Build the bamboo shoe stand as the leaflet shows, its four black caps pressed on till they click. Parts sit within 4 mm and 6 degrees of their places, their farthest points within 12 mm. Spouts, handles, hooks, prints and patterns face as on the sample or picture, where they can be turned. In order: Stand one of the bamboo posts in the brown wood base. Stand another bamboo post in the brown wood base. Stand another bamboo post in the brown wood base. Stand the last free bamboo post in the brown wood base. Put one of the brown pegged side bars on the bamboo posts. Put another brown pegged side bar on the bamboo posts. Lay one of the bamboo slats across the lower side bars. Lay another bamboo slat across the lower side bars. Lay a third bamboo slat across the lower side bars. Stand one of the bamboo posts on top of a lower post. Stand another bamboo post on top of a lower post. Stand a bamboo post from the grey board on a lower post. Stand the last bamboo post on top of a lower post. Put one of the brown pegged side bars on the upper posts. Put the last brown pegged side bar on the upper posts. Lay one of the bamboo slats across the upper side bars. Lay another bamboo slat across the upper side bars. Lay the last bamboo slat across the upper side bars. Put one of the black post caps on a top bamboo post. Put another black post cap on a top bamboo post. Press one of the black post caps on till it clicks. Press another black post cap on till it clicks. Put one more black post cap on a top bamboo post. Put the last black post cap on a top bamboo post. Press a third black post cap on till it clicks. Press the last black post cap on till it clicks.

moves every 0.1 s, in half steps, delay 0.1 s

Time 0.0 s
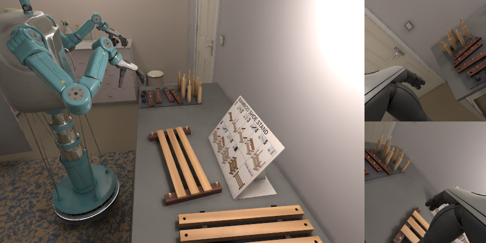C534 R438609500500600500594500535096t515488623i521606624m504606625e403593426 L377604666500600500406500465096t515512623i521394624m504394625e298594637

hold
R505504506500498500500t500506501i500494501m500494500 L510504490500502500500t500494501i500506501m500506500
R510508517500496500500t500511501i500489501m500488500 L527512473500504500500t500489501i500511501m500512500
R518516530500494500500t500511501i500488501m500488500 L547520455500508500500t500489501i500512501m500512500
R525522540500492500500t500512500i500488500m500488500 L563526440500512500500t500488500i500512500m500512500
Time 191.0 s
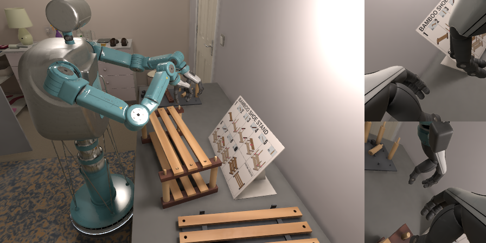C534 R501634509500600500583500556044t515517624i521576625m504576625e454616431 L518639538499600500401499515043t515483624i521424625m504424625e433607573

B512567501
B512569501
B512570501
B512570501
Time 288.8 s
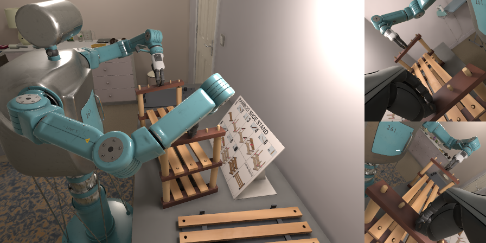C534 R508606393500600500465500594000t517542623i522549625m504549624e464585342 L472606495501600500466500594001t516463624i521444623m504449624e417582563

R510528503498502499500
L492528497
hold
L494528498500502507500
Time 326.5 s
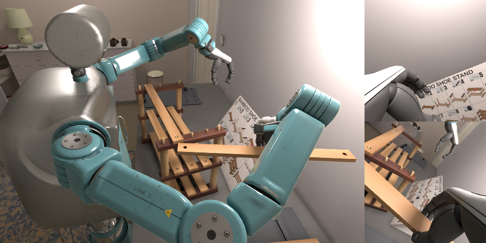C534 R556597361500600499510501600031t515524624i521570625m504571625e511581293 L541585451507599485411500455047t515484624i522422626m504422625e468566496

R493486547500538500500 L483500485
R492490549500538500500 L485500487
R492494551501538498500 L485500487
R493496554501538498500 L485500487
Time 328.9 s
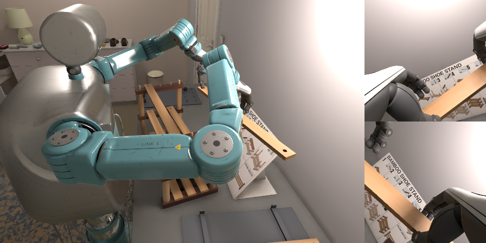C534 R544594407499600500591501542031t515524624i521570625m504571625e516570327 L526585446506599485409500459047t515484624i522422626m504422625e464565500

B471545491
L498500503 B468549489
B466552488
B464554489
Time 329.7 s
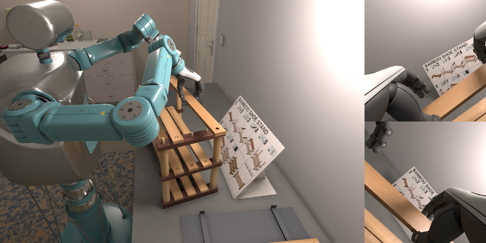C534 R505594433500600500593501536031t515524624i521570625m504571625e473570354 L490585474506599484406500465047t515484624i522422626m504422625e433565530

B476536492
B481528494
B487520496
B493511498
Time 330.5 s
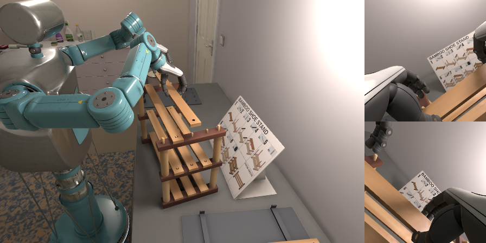C534 R491594444499600500594501533031t515524624i521570625m504571625e454570368 L477585485505599484406500467047t515484624i522422626m504422625e419565545

hold
hold
hold
R500506500 L500506500
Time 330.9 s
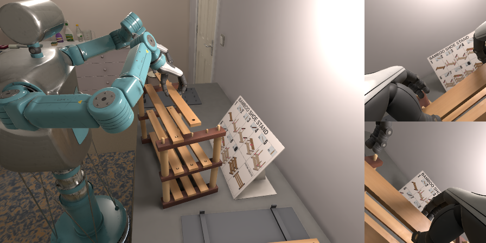C534 R491594444499600500594501533031t515524624i521570625m504571625e455570368 L477585485505599484406500467047t515484624i522422626m504422625e419565545

R498512503 L500516500
R498518503 L500530500
R498522503 L500542503
R499522502 L500548503
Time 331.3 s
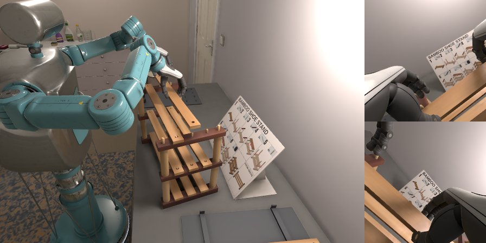C534 R491597445500600500594501534031t515524624i521570625m504571625e455571368 L477589485505599484406500467047t515484624i522422626m504422625e419567545

R500520500 L499550502500500497500
R500516500 L500548500
R500512500 L500542500500500500500
R500506500 L500524500
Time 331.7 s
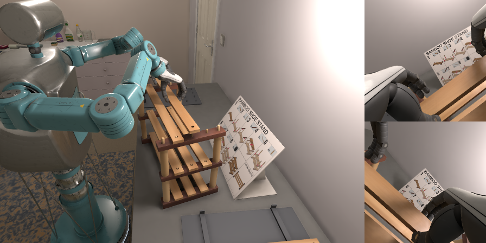C534 R491601445500600500594501533031t515524624i521570625m504571625e455574367 L477600485506599484406501467047t515484624i522422626m504422625e418573547

hold
R499500502501500498500t504527491
hold
L500500500
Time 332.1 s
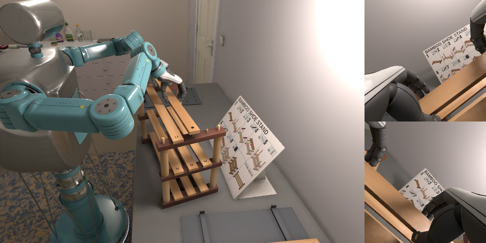C534 R491602445500600500594500534031t516524624i521571625m504571625e455575367 L477602485506599484406501467047t515484624i522422626m504422625e418575548

Lt500497500i500504500m500503500
Lt500494500i500506500m500505500
hold
Lt500495500i500506500m500505500
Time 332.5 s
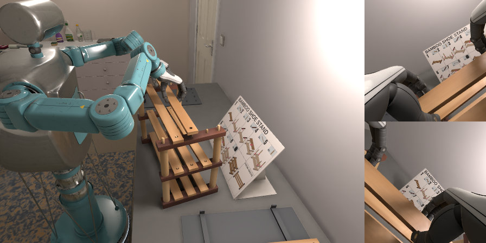C534 R491602445500600500594500534031t516524624i521571625m504571625e455575367 L477602485506599484406501467040t515481624i522426626m504425625e418575548

Lt500496500i500507500m500505500
Lt500496500i500502499m500505500
Lt500500499i500503499m501500500
Rt502527491 Lt501490498i499508498m500502499
Lt502479495i499515497m500505498
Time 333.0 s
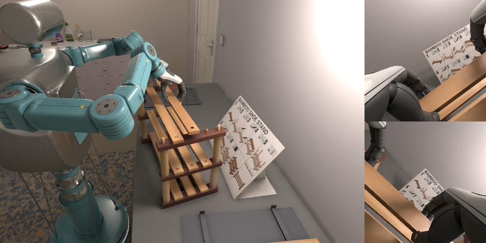C534 R491602445500600500594500534031t516524624i521570625m504571625e455575367 L477602485506599484406501467035t515479624i522430625m504429625e418575548

R500498500500502500500 Lt502472492i499519495m500509497
hold
Lt502473492i499520494m500509497
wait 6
R500502497t502530489i500480494m500490497 L499502502t503470490i499521493m501510497
R498506499m500489497 L497506500t503469490i499522493
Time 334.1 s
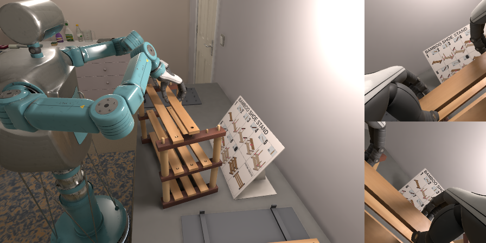C534 R491602445500600500594500533031t516524624i521570625m504571625e455575367 L477602485506599484406501467031t515477624i521431626m504430625e418575548

R500510500t502531489 L497510500
R500510500 L499510502m500510497
R500510500 L500510500
R501508498 L500510500
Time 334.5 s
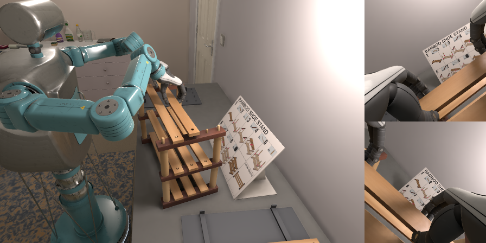C534 R491604445500600500594500533031t515525624i522570625m504571625e455576367 L477603485506599484406501467031t515477624i521431626m505430625e418576548

R501508498 L498512499
R501510498 L500510500
R500510497 L500510500
R500510497 L500510500
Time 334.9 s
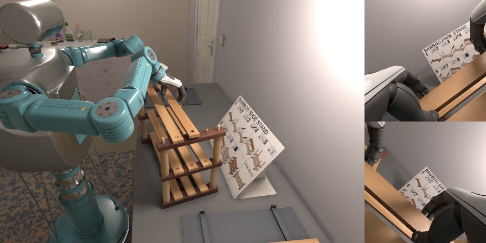C534 R491606445500600500594500533031t515525624i522570625m504571625e455577367 L477606485506599484406501467031t515477624i521431626m504430625e418577548

R501510498 L500510500
R501510498 L500510500
R501510498 L500506500
R500512500499498502500 L500506500
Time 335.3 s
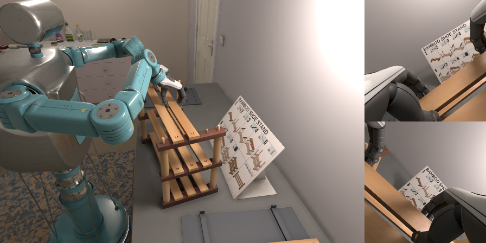C534 R491608445500600500594500533031t515525624i522570625m504571625e455578366 L477608485506599484406501467031t515477624i521431626m504430625e418578548

R500514500 L500508500
R500516497499500502500
L500508500
hold
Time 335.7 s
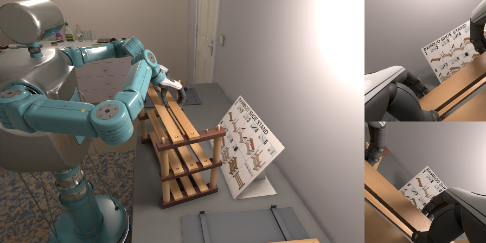C534 R491608445501600500594499534031t516525624i522571625m504571625e455578366 L477608485507599484406501467031t515477624i521431626m504430625e418578548

hold
R501510498t502519495i499487497m500493498 L500506500500500503500t501481495i500513497m500506498
R501506498t500503500i500498500m500499500 L502504501t500497500i500502500m500501500
R501504498t500499500i500501500m500501500 L502502501t500501500i500499500m500499500
R501502498t500499500i500502500m500502500 Lt500501500i499498500m500498500
R500500500t500499500i500502500m500502500 L500500500t500501500i500498500m500498500
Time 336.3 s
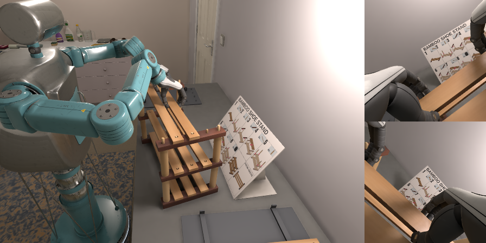C534 R491608445500600500594500533034t516523625i522572626m504572625e455578366 L477608485506599484406500467034t515479625i521430626m504430625e418578548

R500496500t500498500i500502500m500502500 Lt500502500i500498500m500497500
R499474502t500494500i500505500m500504500 L500496500t500505500i500495500m500495500
R498452499500498500500i500504500 L500494500t500504500m500496500e499490502
R493442483500494500500t499497500i500501500m500501500 L500492500t500502500m500498500
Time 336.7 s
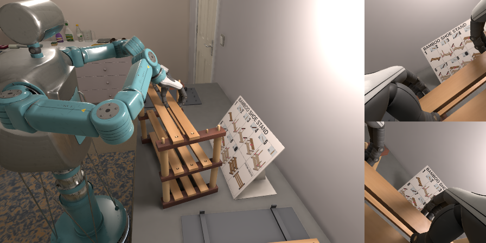C534 R491606444500600500594500533039t516521625i522575626m504575625e455577367 L477608485505599484406500467039t515481625i521427626m504426625e418578548

R486448465500486500500e488474462 L500490500
R480466449500476500500 L500488497
R476488441500466500500 L500488497t500499500
R473500431500462500500 L500488500
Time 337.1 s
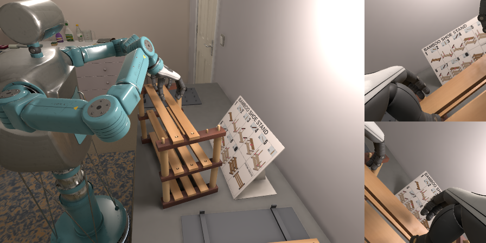C534 R488595436500600500589500546044t515517625i522576626m504576625e451573356 L477605485505599484406500467044t515483625i521424626m504424625e418576548

R472500426500462500500 L502486501
R469500423499462502500 L500484500
R468500425499462502500 L500484500
R471500424502462501500 L502482501
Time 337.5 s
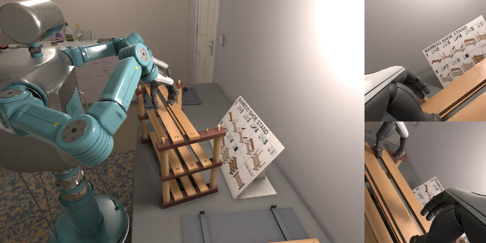C534 R482595423501600500575500566044t515517625i522576626m504576625e444576342 L477603485505599484406500467043t515482625i521424626m504424625e418575548

R471502424502462501500 L502482504
R471500424499462502500 L504482505
R470500426499462502500 L507482507
R471500424499462502500 L509482509
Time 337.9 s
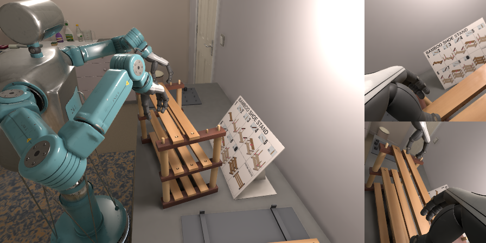C534 R476595406500600500553500585044t515517625i522576626m504576625e433579329 L477599486505599484406500467043t515482625i521424626m504424625e418573548

R471502424500462500500 L510484510
R473508431500462500500 L513488512
R474514437497462500500 L514490515
R479522443497462500500 L514492515
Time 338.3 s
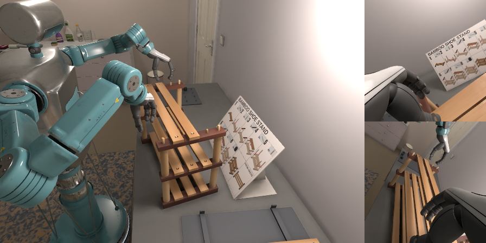C534 R469596389500600501524499597044t515517625i522576626m504576625e420579319 L480595488505599484406500467043t515482625i521424626m504424625e418571548

R480532449499464502500 L514494515
R482556453500474500500 L514496515
R482580457500486500500 L514498515
R487598471 L512498514
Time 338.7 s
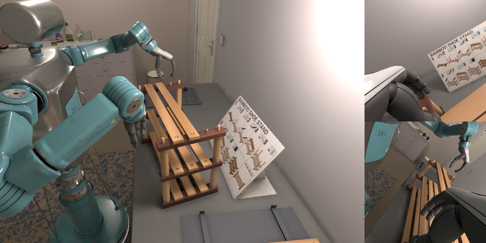C534 R465603379500600500503500600044t515517625i522576626m504576625e414580316 L483594491505599484406500467043t515482625i521424626m504424625e418571548

R493606485 L513498512
R499610494 L513498512
R501610498 L510500510
R500610500 L509498509
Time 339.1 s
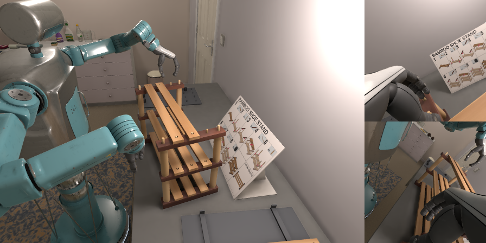C534 R463626375500600500501500600044t515517625i522576626m504576625e407581313 L485593494505599484406500467043t515482625i521424626m504424625e417571549

R500608500 L509498509
R500608500 L509498509
R500610500e516526509 L507500507
R499608502e519528511 L505500506
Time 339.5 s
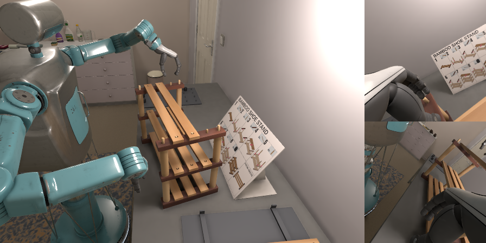C534 R463649375500600500501500600044t515517625i522576626m504576625e408586313 L487593496505599484406500467043t515482625i521424626m504424625e417571549

R500598500 L505500506
R500580500 L504498505
R500556500 L503498502
R500530500
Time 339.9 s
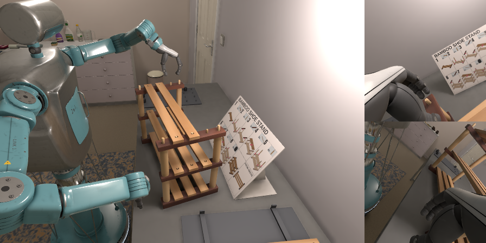C534 R463670375500600500501500600044t515517625i522576626m504576625e412592316 L488593497505599484406500467043t515482625i521424626m504424625e417571549

L502500501
hold
hold
hold
hold
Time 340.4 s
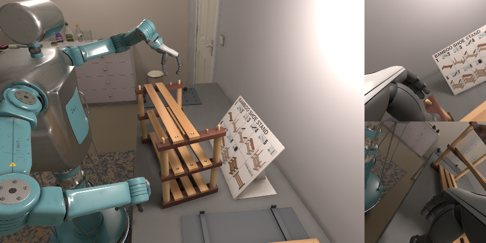C534 R463674375500600500501500600044t515517625i522576626m504576625e413594317 L489593498505599484406500467043t515482625i521424626m504424625e417571549

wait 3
B502498500
B506491502
B511482504
B517473505
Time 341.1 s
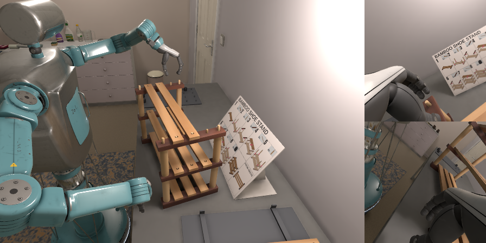C534 R465674374500600500501500600044t515517625i522576626m504576625e414594316 L490593497506599484406500467043t515482625i521424626m504424625e418571548

R502502497 B523465506
B528458507
B531452509
B533448510
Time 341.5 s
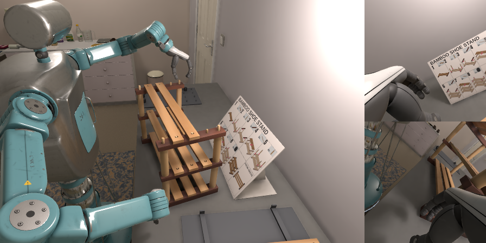C534 R481674361500600500499500600044t515517625i522576626m504576625e429594304 L503593485506599484406500465043t515482625i521424626m504424625e428571536

R501500498 B535446510
B536446510
B535447510
B533449509
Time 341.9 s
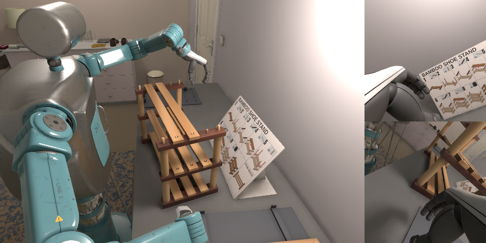C534 R503674345500600500496500600044t515517625i522576626m504576625e453594286 L522593468506599485408500462043t515482625i521424626m504424625e445571518

B530453508
B527459508
B523466507
B517473505
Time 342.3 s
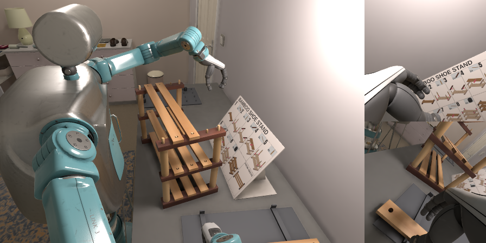C534 R523674331500600500493500600044t515517625i522576626m504576625e475594271 L538593455507599485409500459043t515482625i521424626m504424625e461571502

B511482503
B506491501
hold
hold
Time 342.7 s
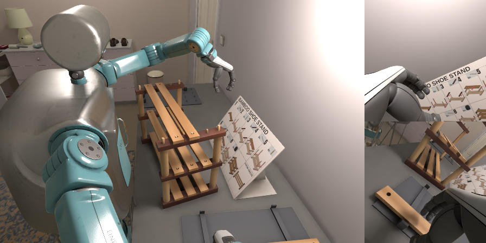C534 R529674327500600500492500600044t515517625i522576626m504576625e484594264 L543593451507599485409500459043t515482625i521424626m504424625e467571496

hold
hold
hold
hold
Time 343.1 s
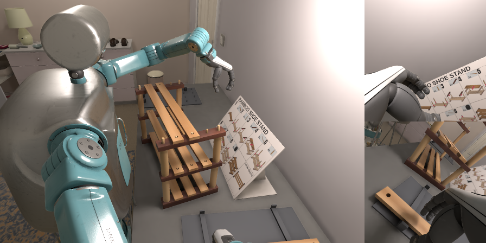C534 R529674327500600500492500600044t515517625i522576626m504576625e484594265 L543593451507599485409500459043t515482625i521424626m504424625e467571496

hold
hold
R523502506
R548502515
R574504524
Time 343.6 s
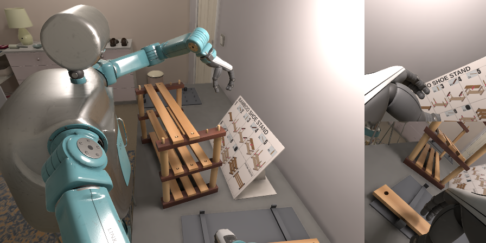C534 R532674328500600500492500600044t515517625i522576626m504576625e485595265 L543593451507599485409500459043t515482625i521424626m504424625e467571496

R590504529
R597504530
R590506529
R568514522
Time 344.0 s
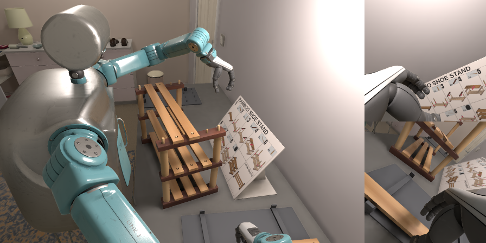C534 R553675334500600500492500600044t515517625i522576626m504576625e499604281 L543593451507599485409500459043t515482625i521424626m504424625e467571496

R542518513498498499500
R519512504
R507504500
hold
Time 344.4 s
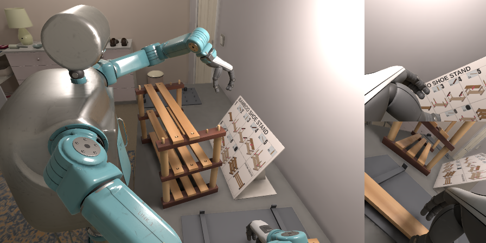C534 R559678336500600500491500600044t515517625i522576626m504576625e503607287 L543593451507599485409500459043t515482625i521424626m504424625e467571496

hold
hold
hold
R498502499
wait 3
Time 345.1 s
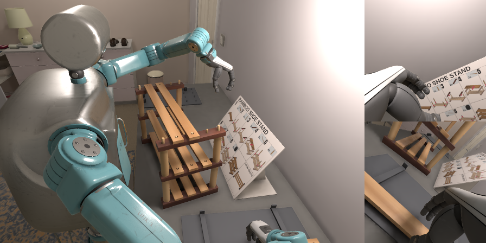C534 R559678336500600500491500600044t515517625i522576626m504576625e503607287 L543593451507599485409500459043t515482625i521424626m504424625e467571496

R499516502502502501500
R497532500e503510510
R499536502
R502528501
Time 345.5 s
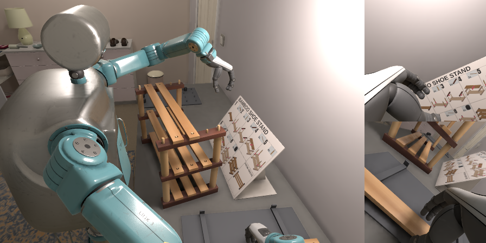C534 R558682336499600500492500600044t515517625i522576626m504576625e503608288 L543593451507599485409500459043t515482625i521424626m504424625e467571496

R499518502
hold
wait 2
Rt500506500i500495500m500495500 Lt500502500i500499500m500498500
hold
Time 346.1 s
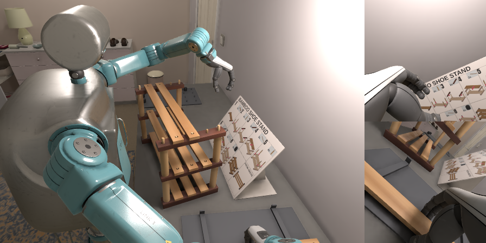C534 R558685336500600500492500600044t515517625i522576626m504576625e503610290 L543593451507599485409500459043t515482625i521424626m504424625e467571496

Rt500506500i500494500m500495500
Rt500506500i500494500m500494500
Rt500506499i499496499m500498499
Rt501516496i499491497m500495498
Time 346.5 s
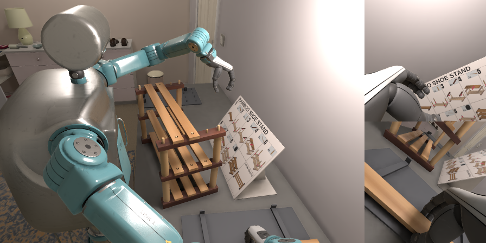C534 R558685336500600500492500600033t515523625i521570625m504571625e503610290 L543593451507599485409500459046t515484625i521423626m504422625e467571496

Rt502526492i499485496m500493497
Rt503528491i499483495m500491497
Rt503528491i499482495m501490497
Ri499481495
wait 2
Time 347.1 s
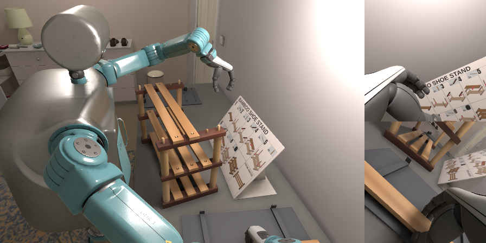C534 R558685336500600500492500600031t515524624i521570625m504571625e503610290 L543593451507599485409500459046t515484625i521423626m504422625e467571496

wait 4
R500486500
R500464500 L498496499
R500436503 L497494498
R500412507500504500500 L497494498
